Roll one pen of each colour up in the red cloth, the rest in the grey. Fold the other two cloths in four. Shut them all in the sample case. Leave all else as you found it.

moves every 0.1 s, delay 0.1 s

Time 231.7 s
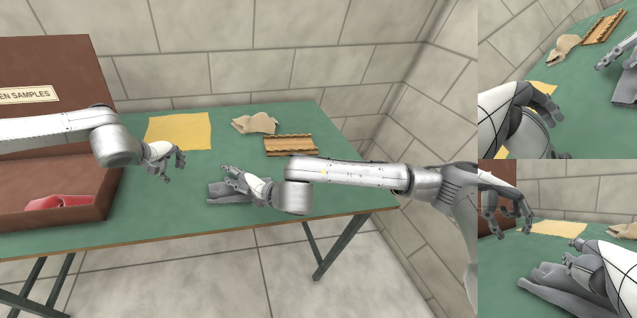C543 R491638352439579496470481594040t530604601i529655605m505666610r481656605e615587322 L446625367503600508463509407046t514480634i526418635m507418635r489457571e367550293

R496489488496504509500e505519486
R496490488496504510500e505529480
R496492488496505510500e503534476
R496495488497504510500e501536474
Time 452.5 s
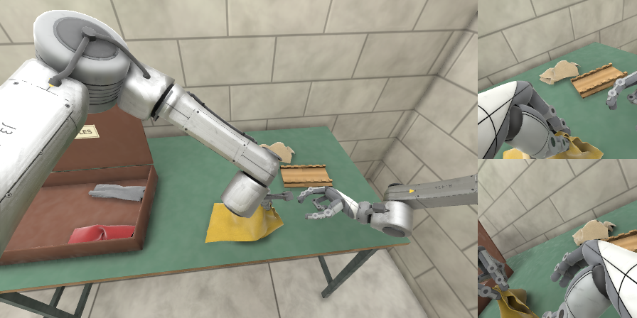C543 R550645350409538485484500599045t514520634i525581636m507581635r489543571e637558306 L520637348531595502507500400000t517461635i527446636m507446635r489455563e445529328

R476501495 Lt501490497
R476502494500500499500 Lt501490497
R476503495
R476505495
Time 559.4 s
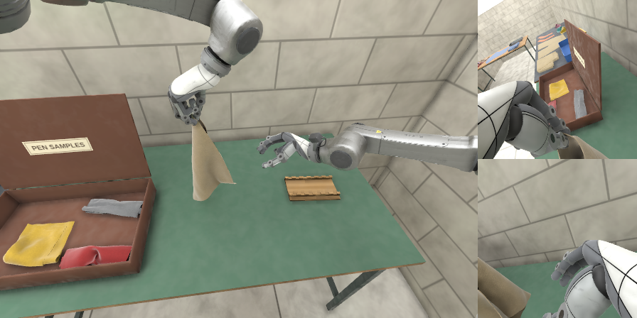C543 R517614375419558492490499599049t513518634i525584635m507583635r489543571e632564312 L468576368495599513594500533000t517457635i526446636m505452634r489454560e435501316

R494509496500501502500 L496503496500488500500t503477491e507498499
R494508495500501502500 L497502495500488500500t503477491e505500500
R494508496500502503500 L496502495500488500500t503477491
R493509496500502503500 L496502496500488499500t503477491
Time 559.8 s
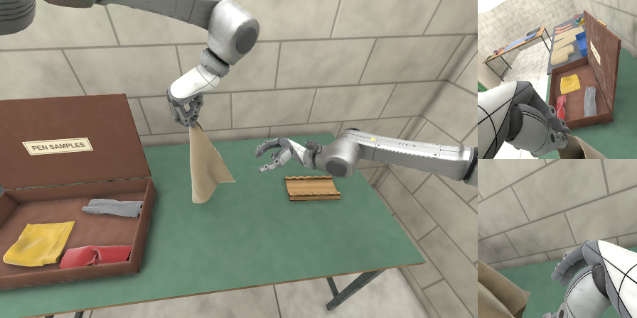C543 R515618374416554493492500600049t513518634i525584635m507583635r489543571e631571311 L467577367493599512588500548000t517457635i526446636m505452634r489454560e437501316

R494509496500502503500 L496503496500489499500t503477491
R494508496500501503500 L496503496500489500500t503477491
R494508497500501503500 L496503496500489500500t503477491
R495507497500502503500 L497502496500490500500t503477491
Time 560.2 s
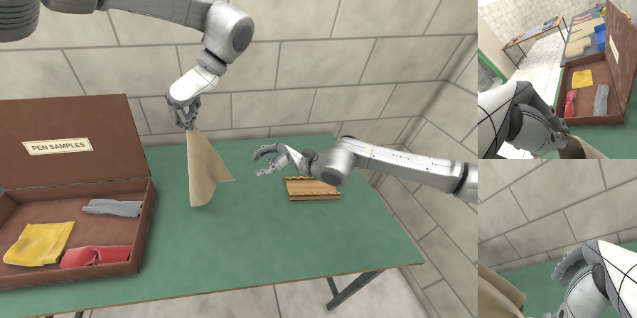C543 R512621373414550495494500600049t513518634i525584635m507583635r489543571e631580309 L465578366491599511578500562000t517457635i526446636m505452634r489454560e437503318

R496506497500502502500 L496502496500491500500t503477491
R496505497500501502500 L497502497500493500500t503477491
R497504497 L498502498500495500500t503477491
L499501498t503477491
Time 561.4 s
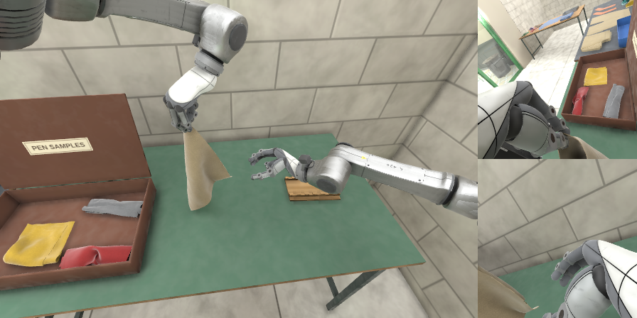C543 R510624372412547496496500600049t513518634i525584635m507583635r489543571e630587307 L464579365490599509568500573000t517457635i526446636m505452634r489454560e435505318

Lt503477491
Lt503477491
Lt503477491
Lt503477491
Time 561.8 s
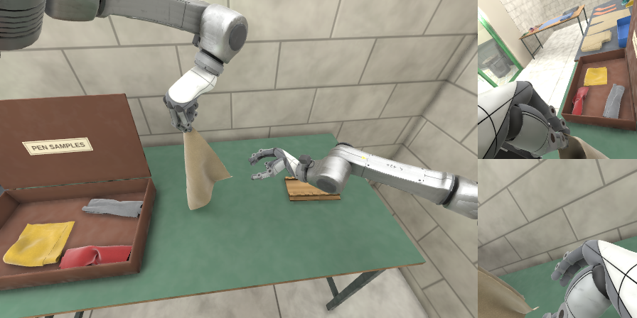C543 R510624372412547496496500600049t513518634i525584635m507583635r489543571e630587307 L464579365490599509568500573000t517457635i526446636m505452634r489454560e435505318

Lt503477491
Lt503477491
Lt503477491
Lt503477491
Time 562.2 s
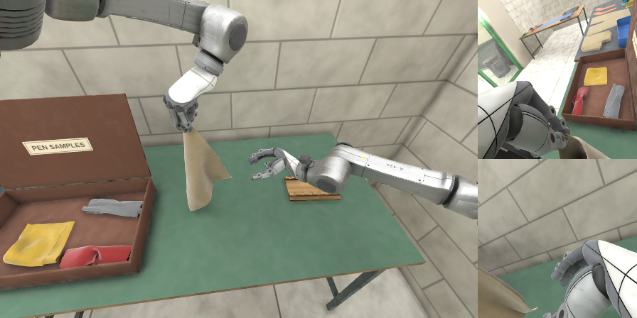C543 R510624372412547496496500600049t513518634i525584635m507583635r489543571e630587307 L464579365490599509568500573000t517457635i526446636m505452634r489454560e435505319

Lt503477491
Lt503477491
Lt503477491
Lt503477491
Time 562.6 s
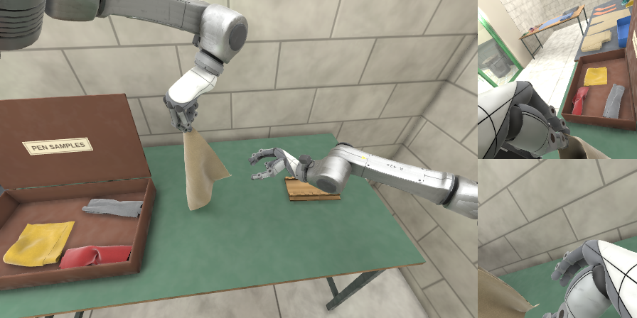C543 R510624372412547496496500600049t513518634i525584635m507583635r489543571e630587307 L464579365490599509568500573000t517457635i526446636m505452634r489454560e435505319

Lt503477491
Lt503477491
Lt503477491
Lt503477491
Lt503477491
Lt503477491
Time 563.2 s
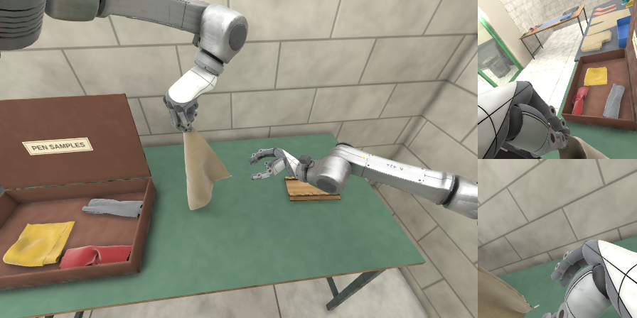C543 R510624372412547496496500600049t513518634i525584635m507583635r489543571e630587307 L464579365490599509568500573000t517457635i526446636m505452634r489454560e435505319

Lt503477491
Lt503477491
Rt500501500 Lt503477491
R496501499t501504500i500497500m500496500 Lt503477491
R492502499500500501500t500503500i500499500m500499500 Lt503477491
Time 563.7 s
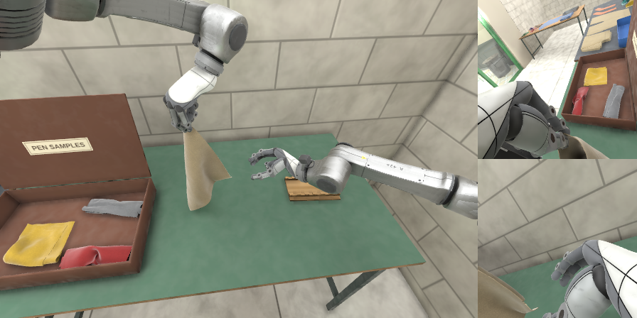C543 R510624372412547496496500600049t513518634i525583635m507583635r489543571e630587307 L464579365490599509568500573000t517457635i526446636m505452634r489454560e435505319

R486503499t501509499i500497500m500497499r500500499 Lt503477491
R482504499500500502500t500501500m500499500r500500501 Lt503477491
R480504499t500503499m500498500r500501500 Lt503477491
R480505499500501502500t500507499i500496500m500495500r500501498 Lt503477491
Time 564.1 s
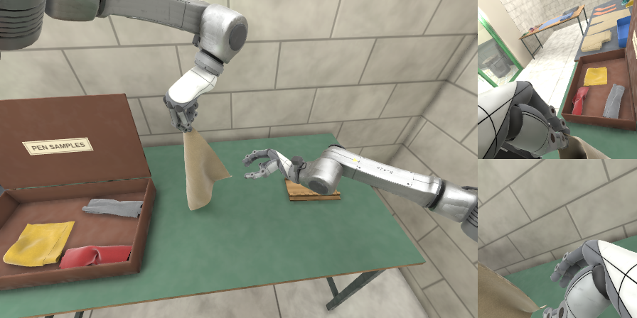C543 R504625372411545496496500600040t514524634i525580635m507580635r489543571e626592308 L464579365490599509568500573000t517457635i526446636m505452634r489454560e435505318

R480505499500501502500t500498500i500499500m500500501r500500501 Lt503477491
R481506499501500502500r500499501 Lt503477491
R481507499m500502500 Lt503477491
R481507499 Lt503477491
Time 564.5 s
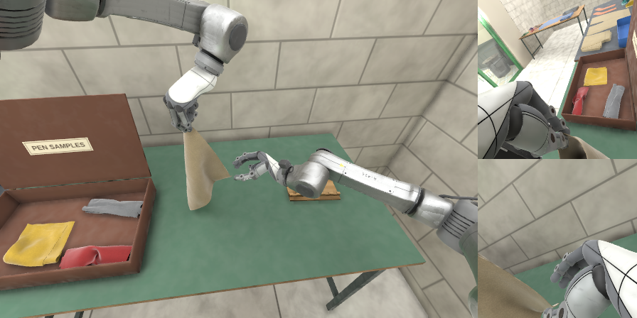C543 R496627372410542496496500600040t514523634i525579635m507580636r489543571e620601308 L464579365490599509568500573000t517457635i526446636m505452634r489454560e435505319

R482507498 Lt503477491
R485507498 Lt503477491
R488505499 Lt503477491
R491504499 Lt503477491
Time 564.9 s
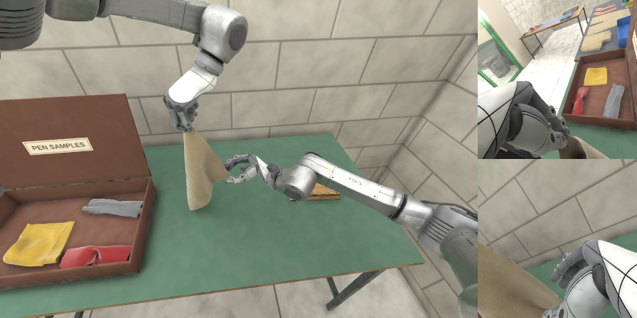C543 R489630371409542496496500600041t514522634i525579635m507579635r489543571e614607309 L464579365490599509568500573000t517457635i526446636m505452634r489454560e436505319

R495503499 Lt503477491
Lt503477491
Lt503477491
Lt503477491
Ri500501500 Lt503477491
Rt501504500i500497500m500497500 Lt503477491
Ri500496500m500496500 Lt503477491
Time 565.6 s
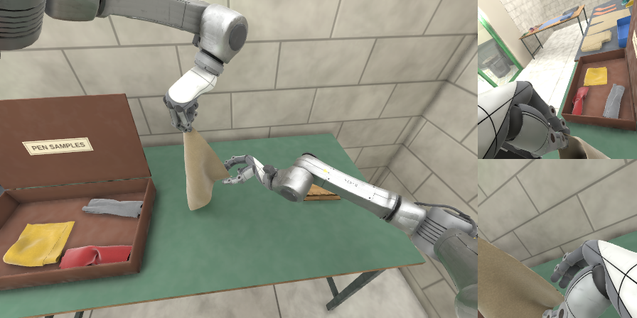C543 R487631371409542497496500600041t514522634i525579635m507579635r489543571e611609309 L464579365490599509568500573000t517457635i526446636m505452634r489454560e435505319

Rt501504500m500496500 Lt503477491
Rt500503500i500496500m500496500 Lt503477491
Rt500503500i500496500m500496500 Lt503477491
Rt500503500m500496500 Lt503477491
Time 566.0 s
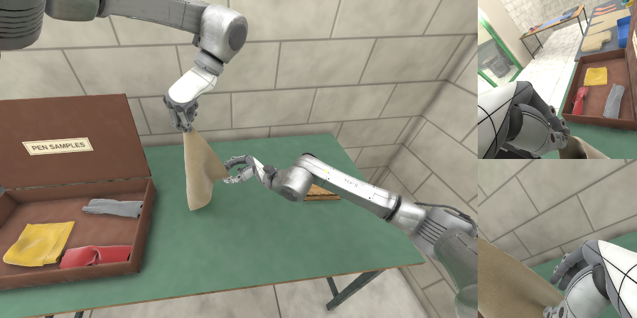C543 R487631371409542497496500600032t515526634i525575635m507575635r489543571e611609309 L464579365490599509568500573000t517457635i526446636m505452634r489454560e435505319

Rt500503500i500496500m500496500 Lt503477491
R499500499t500503500i500496500m500496500 Lt503477491
Rt500503500i500496500m500496500 Lt503477491
Rt500503500i500496500m500496500 Lt503477491
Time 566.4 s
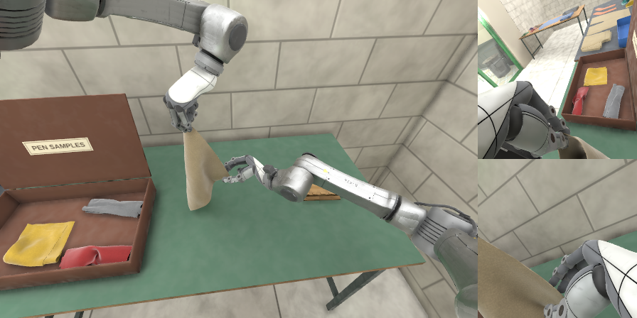C543 R487631371409542497496500600024t515530634i525570635m507570635r489543571e611609309 L464579365490599509568500573000t517457635i526446636m505452634r489454560e435505319

Rt501503500i500496500m500495500 Lt503477491
Rt501503500i500496500m500495500 Lt503477491
Rt501503500i500496500m500495500 Lt503477491
Rt501503500i500496500m500495500 Lt503477491
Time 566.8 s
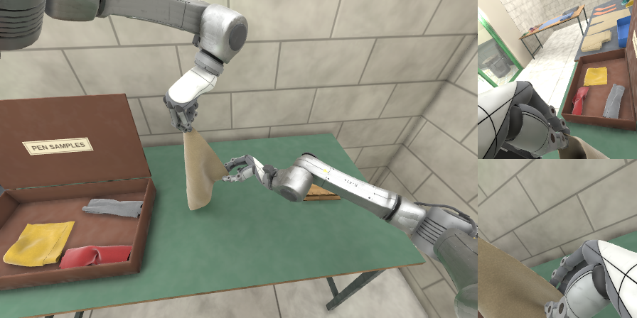C543 R487631371409542497496500600015t516533634i525565635m507564635r489543571e611609309 L464579365490599509568500573000t517457635i526446636m505452634r489454560e435505318

Rt501503500i500496500m500495500 Lt503477491
Rt501503500i500496500m500495500 Lt503477491
Rt501503500i500496500m500495500 Lt503477491
Rt501503500i500495500m500495500 Lt503477491
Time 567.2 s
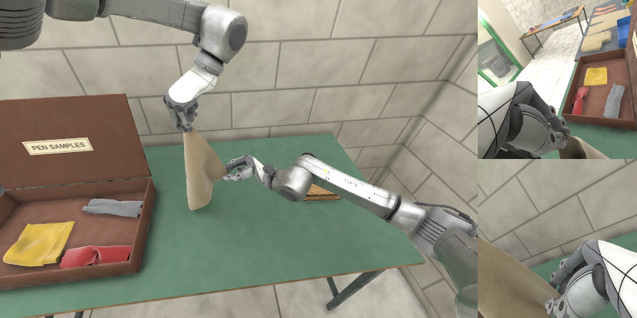C543 R487631371409542497496500600006t516537634i526560635m507558635r489543571e611609309 L464579365490599509568500573000t517457635i526446636m505452634r489454560e435505318

Rt501503501i500495500m500495500 Lt503477491
Rt501503501i500495500m500498500 Lt503477491
Rt501505500i500495499m500497499 Lt503477491
Rt501508500 Lt503477491
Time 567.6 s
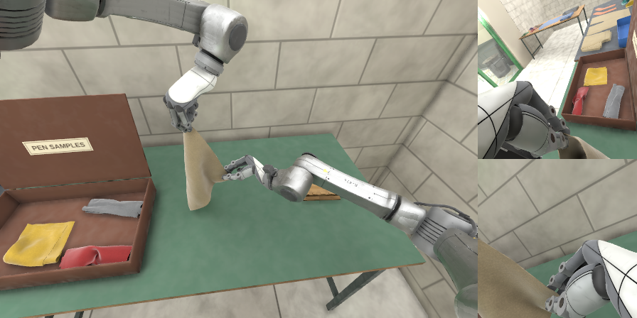C543 R487631371409542497496500600000t516538635i526556636m507554636r489543571e611609309 L464579365490599509568500573000t517457635i526446636m505452634r489454560e435505319

Rt501505499i499498500 Lt503477491
Rt502513496i498495498m499493497r500501499 Lt503477491
Rt503521492i497490496m498489494r500500497 Lt503477491
Rt503526490i497489495m498487493r500500497 Lt503477491
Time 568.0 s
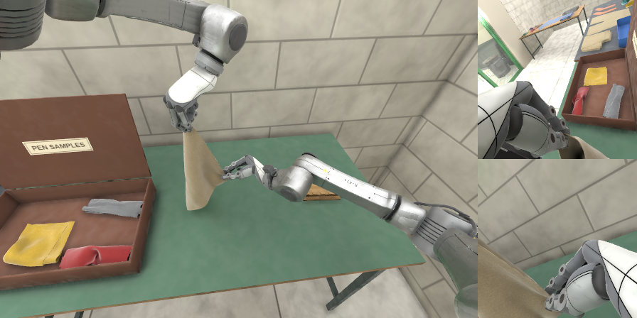C543 R487631371409542497496500600000t516539636i526553635m507554636r489543571e611609309 L464579365490599509568500573000t517457635i526446636m505452634r489454560e435505318

Rt503526490r500500497 Lt503477491
Rt503525490r500500497 Lt503477491
Rt503525491r500500497 Lt503477491
Rt503525491r500500497 Lt503477491
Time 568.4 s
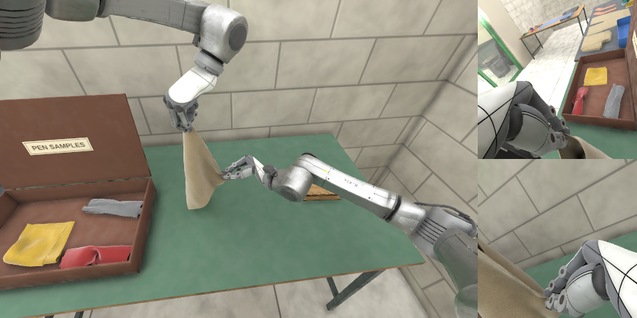C543 R487631371409542497496500600000t517540635i526550634m507552636r489544567e611609309 L464579365490599509568500573000t517457635i526446636m505452634r489454560e435505319

Rt503525491r500501497 Lt503477491
Rt503525491r500501497 Lt503477491
Rt503525491r500501497 Lt503477491
Rt503525491 Lt503477491
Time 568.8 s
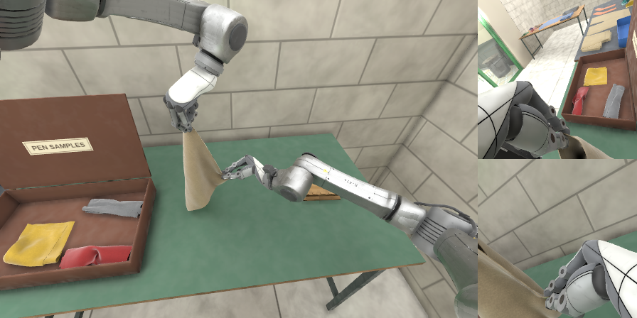C543 R487631371409542497496500600000t517540635i527550634m507552636r489544563e611609309 L464579365490599509568500573000t517457635i526446636m505452634r489454560e435505319

Rt503525491r500501498 Lt503477491
Rt503525490 Lt503477491
Rt503525490r500502499 Lt503477491
Rt503525490 Lt503477491
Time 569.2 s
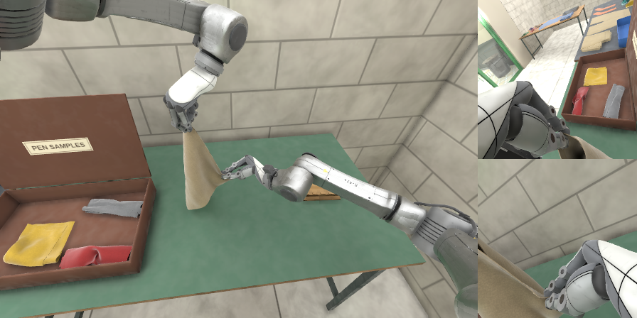C543 R487631371409542497496500600000t517541635i526549634m507552636r489545561e611609309 L464579365490599509568500573000t517457635i526446636m505452634r489454560e435505318

Rt503525490 Lt503477491
Rt503525490 Lt503477491
Rt503525490 Lt503477491
Rt503525491 Lt503477491
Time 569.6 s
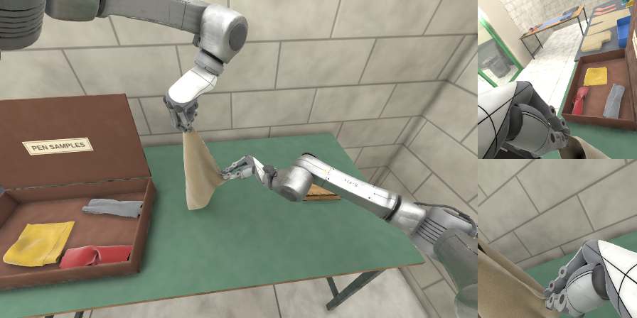C543 R487631371409542497496500600000t517541635i526549634m507552636r489547560e611609309 L464579365490599509568500573000t517457635i526446636m505452634r489454560e435505319

Rt503525491 Lt503477491
Rt503525490 Lt503477491
Rt503525490 Lt503477491
Rt503525490 Lt503477491
Rt503525490 Lt503477491
Rt503525490 Lt503477491
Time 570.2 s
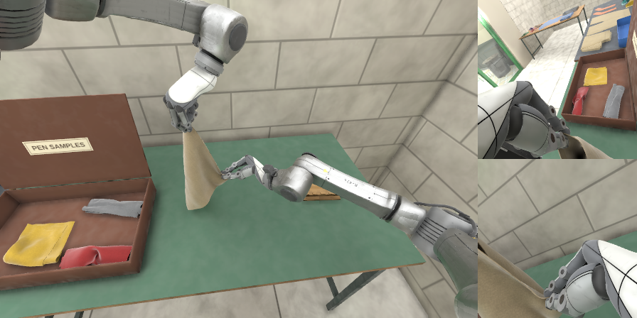C543 R487631371409542497496500600000t517541635i526549634m507552636r489547560e611609309 L464579365490599509568500573000t517457635i526446636m505452634r489454560e435505319

Rt503525490 Lt503477491
R501498498500500499500t503525491e503494503 L499500497500499499500t503477491
R505495496500500497500t503525491 L498499495499496497500t503477491
R509490493500499495500t503525490 L497497493498494496500t503477491
R511485491500499494500t503525490 L496496490498492494500t503477491
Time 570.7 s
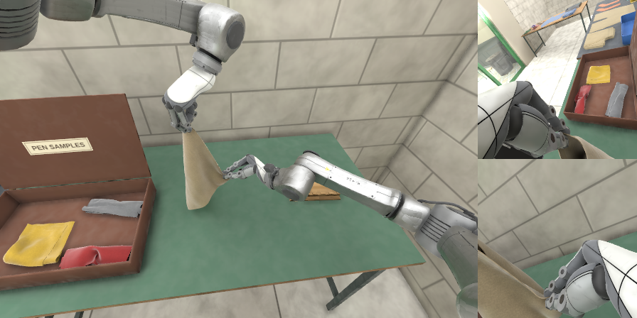C543 R489630370411545496496500600000t517541635i526549634m507552636r489547560e613608310 L464578363492599508565499576000t517457635i526446636m505452634r489454560e434505318

R514482491501498493500t503525490 L495497488498490493500t503477491
R515481490501498492500t503525491 L495498487498489492500t503477491
R516481489500498491500t503525491 L495499487497489492500t503477491
R516480489500498491500t503525491 L494500487497489492500t503477491
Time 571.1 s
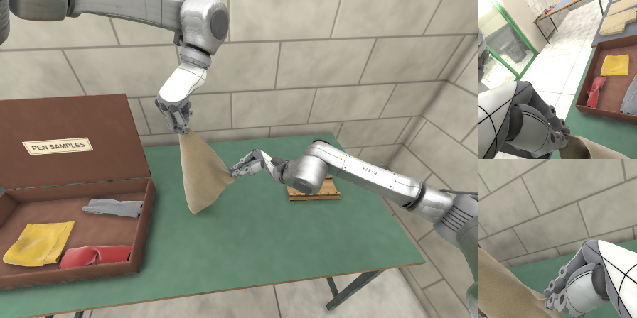C543 R495622367416554495494499600000t517541635i526549634m507552636r489547560e619599311 L463577359501600505553495585000t517456635i526446636m505452634r489454560e426505317

R516480489501498491500t503525490 L494502487497489492500t503477491e477502495
R516480489501498491500t503525490 L495504486497488491500t503477491e477503495
R516481489501498491500t503525490 L495507486497488491500t503477491
R515482489500498491500t503525491 L495509487497489492500t503477491
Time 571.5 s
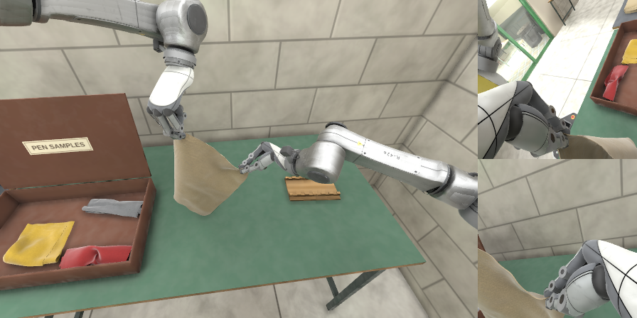C543 R503614363424565495492499600000t517541635i526549634m507552636r489547560e625587312 L462578353512599503537493593000t517457635i526446636m505452633r489454560e416505315

R514482488500498491500t503525491 L496510487497489492500t503477491
R514483488500498491500t503525491 L497512487497488492500t503477491
R513484488501498491500t503525490 L498514486497488491500t503477491
R512485489501498491500t503525490 L499515487497489491500t503477491
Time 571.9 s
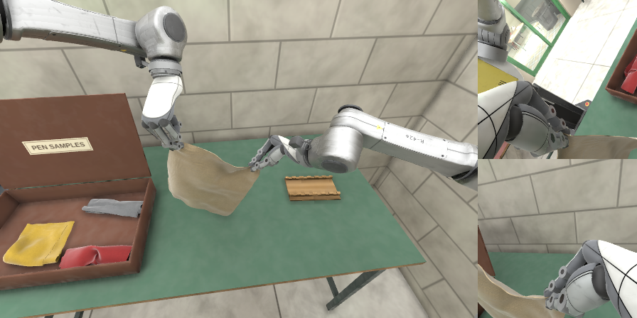C543 R510607359433574494489499599000t517541635i526549634m507552636r489547560e630575312 L461582348523597502520493598000t517457635i526446636m505452633r489454560e406508312

R512487489500498491500t503525490 L499516487497489492500t503477491
R511488488500498491500t503525491 L501518487497489492500t503477491
R509489488500498491500t503525491 L502518487498489491500t503477491
R508490488500498491500t503525491 L502519487498489491500t503477491
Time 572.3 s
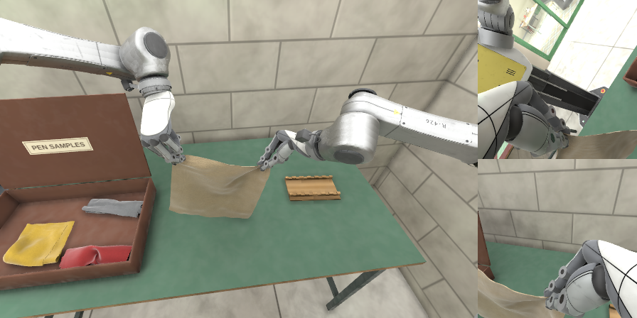C543 R516601354443582493487499599000t517541635i526549634m507552636r489547560e632566312 L462589343534594503503495600000t517457635i526446636m505452633r489454560e396514309

R507492489501498491500t503525490 L502517488497489492500t503477491
R506494490501499492500t503525490 L502515489497490493500t503477491
R505496492500499494500t503525490 L503512492498492494500t503477491
R504497493500499496500t503525491 L502510494499495496500t503477491e492506497
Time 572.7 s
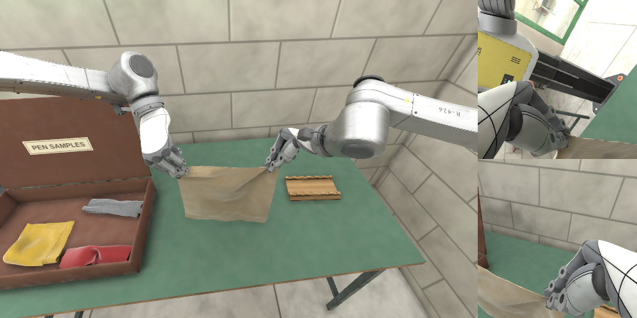C543 R520598350454588493485499599000t517541635i526549634m507552636r489547560e633559312 L464596339544590506488499599000t517457635i526446636m505452633r489454560e387520306

R502498495500499497500t503525491 L501506495500497497500t503477491
Rt503524491 Lt503477491
Rt503525490 L500501498t503477491
Rt503525490 Lt503477491
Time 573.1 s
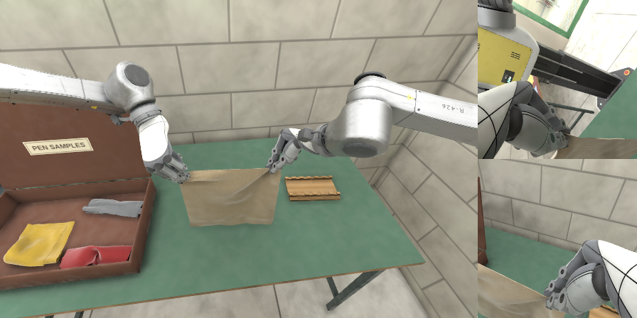C543 R520598349457590493484500599000t517541635i526549634m507553636r489547560e632558313 L464598338547588508484500599000t517456635i526446636m505452633r489454560e384523305

Rt503525490 Lt503477491
Rt503525491 Lt503477491
Rt503525491 Lt503477491
Rt503525491 L500501499t503477491
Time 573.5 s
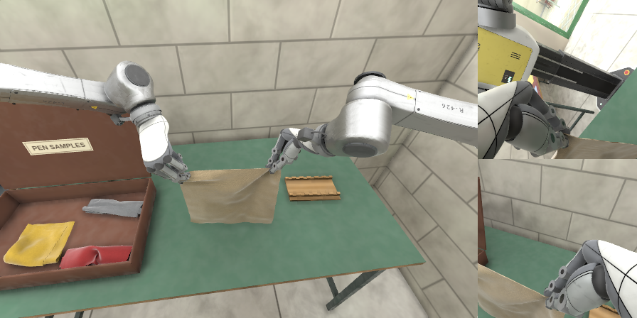C543 R520598349457590493484500599000t517541635i526549634m507553636r489547560e632558313 L464598338547588508484500599000t517456635i526446636m505452633r489454560e384523305

Rt503525490 Lt503477491
Rt503525490 Lt503477491
Rt503525490 Lt503477491
Rt503525491 Lt503477491
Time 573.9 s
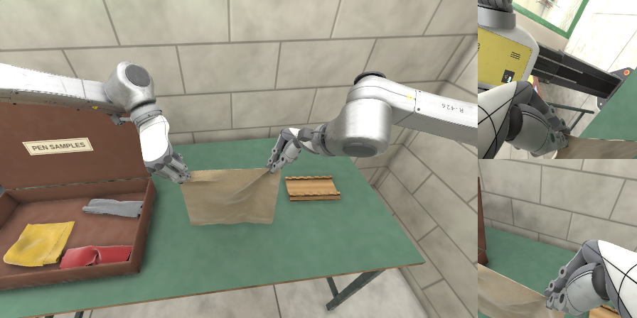C543 R520598349457590493484500599000t517541635i526549634m507553636r489547560e632558313 L465598338547588508484500599000t517456635i526446636m505452633r489454560e384523305

Rt503525491 Lt503477491
Rt503525491 Lt503477491
Rt503525490 Lt503477491
Rt503525490 Lt503477491
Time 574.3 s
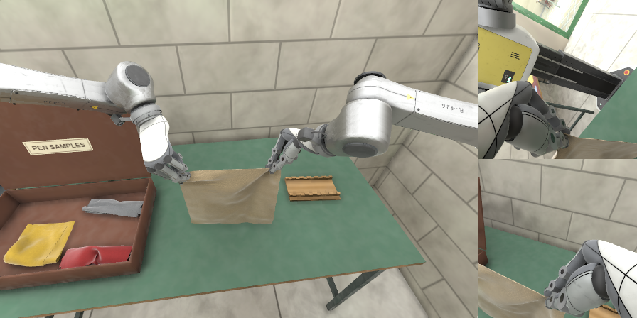C543 R520598349457590493484500599000t517541636i526549634m507553636r489547560e632558313 L465598338547588508484500599000t517456635i526446636m505452633r489454560e384523305

Rt503525490 Lt503477491
Rt503525491 Lt503477491
Rt503525491 Lt503477491
Rt503525491 Lt503477491
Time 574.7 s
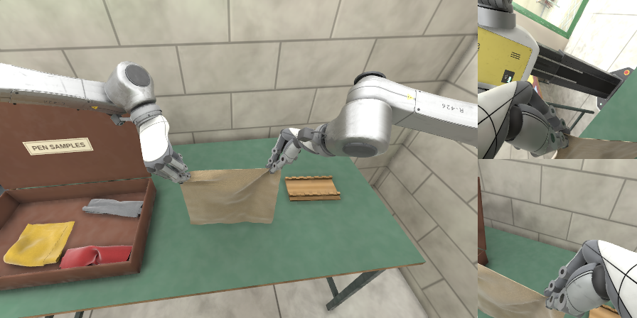C543 R520598349457590493484500599000t517541636i526549634m507553636r489547560e632558313 L465598338547588508484500599000t517456635i526446636m505452633r489454560e384523305

Rt503525490 Lt503477491
Rt503525490 Lt503477491
Rt503525490 Lt503477491
R500501498t503525490 L500501498t503477491
R501506496t503525491 L501505495t503477491
R502511493t503525491 L501511492t503477491
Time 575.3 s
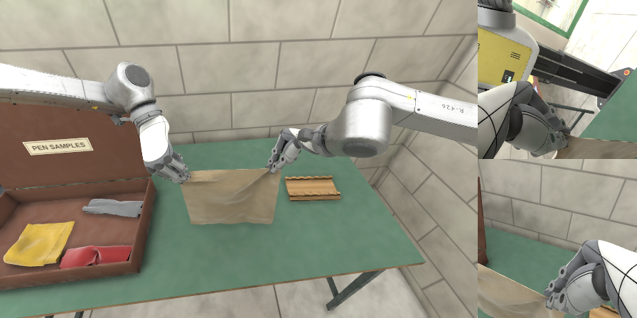C543 R520598349457590493484500599000t517541635i526549634m507553636r489547560e632558313 L465598338547588508484500599000t517456635i526446636m505452633r489454560e384523305

R502517490t503525491 L501517490t503477491
R502520490t503525490 L501521491t503477491
R501521498t503525490 L500521498t503477491
R500520509t503525490 L499519509t503477491
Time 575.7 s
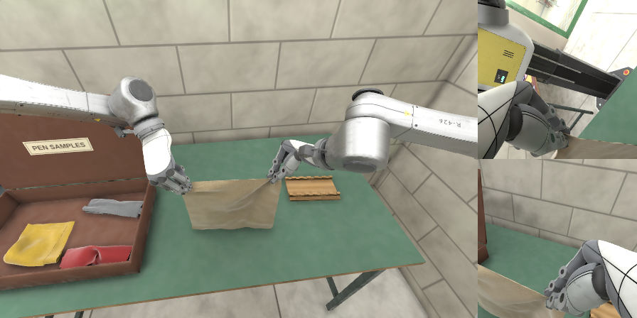C543 R521605346457590493484500599000t517541636i526549634m507553636r489547560e634561311 L465606335547588508484500599000t517456635i526446636m505452633r489454560e384526305

R499516517t503525491 L498516517t503477491
R498513520t503525491 L497514520t503477491
R497511521t503525491 L497511521t503477491
R497511521t503525490 L497511521t503477491
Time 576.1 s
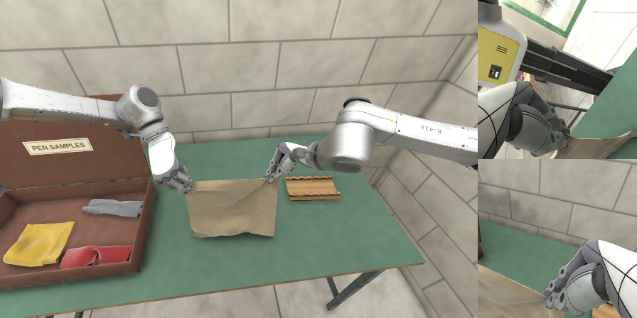C543 R521612353457590493484500599000t517541636i526549634m507553636r489547560e632565312 L464612342547588507484500599000t517456635i526446636m505452633r489454560e386531309

R497511521t503525490 L497511521t503477491e513507510
R497511521t503525490 L497512521t503477491e513509510
R497512520t503525491 L497512521t503477491
R497514519501500500500t503525491 L497514519t503477491
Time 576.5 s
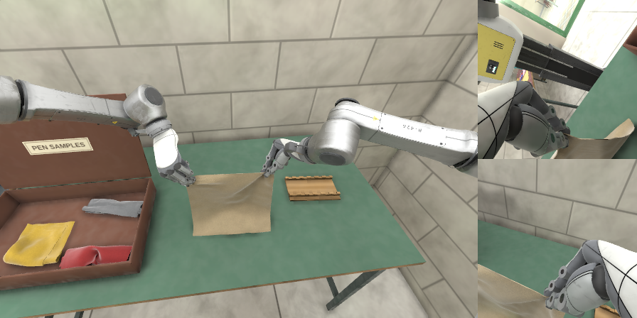C543 R519616363457590492484500599000t517541636i526549634m507553636r489547560e629569315 L463616352547588507484500599000t517456635i526446636m505452633r489454560e391535313

R498515518502500500500t503525491 L497516518502499501500t503477491
R498516517503500501500t503525490 L497517517503500501500t503477491
R498517517503501501500t503525490 L498517516503500501500t503477491
R498518517503501500500t503525490 L498517517503500500500t503477491
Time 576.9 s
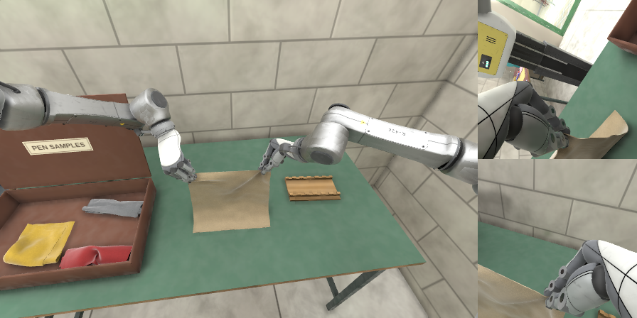C543 R518623371456590495484498599000t517541636i526549634m507553636r489547560e626573317 L461623360546588509484498599000t517456635i526446636m505452633r489454560e395541316

R498518516503500500500t503525491 L497518516503499500500t503477491
R497518515503500500500t503525491 L497519515503499501500t503477491
R498518515503500501500t503525490 L497519515504500501500t503477491
R498519514504500501500t503525490 L498519514504500501500t503477491
